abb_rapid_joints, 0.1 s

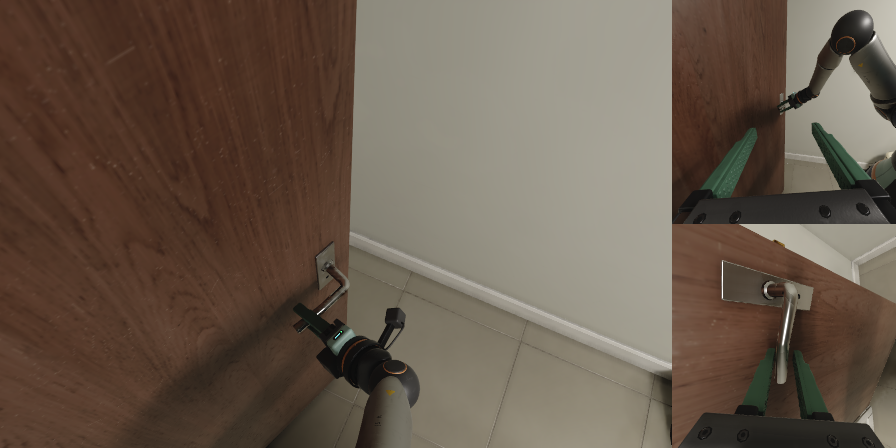R joints 135 -17 134 126 142 46 -31, 490 -437 1010, 76 -30 -57, -55 16 -82, 26. L joints 45 43 -17 124 -71 59 -15, 387 56 1170, 16 -98 -12, -98 -18 10, 80. Torso joints 309. Camera 323 -220 1847, 21 -42 -88, -90 -43 -1
T_ROB_R: MoveAbsJ [134.6,-17.4,134.3,126.2,142.0,46.0,-31.0], vmax, fine, tool0;
T_ROB_R: g_MoveTo 25.6;
T_ROB_L: MoveAbsJ [44.8,43.1,-17.2,123.6,-70.9,58.6,-14.7], vmax, fine, tool0;
T_ROB_L: g_MoveTo 80.0;
Set_torso [309.1];

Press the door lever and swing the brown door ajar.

T_ROB_R: MoveAbsJ [136.7,-17.2,133.8,127.4,139.5,46.0,-30.0], vmax, fine, tool0;
T_ROB_R: g_MoveTo 46.6;
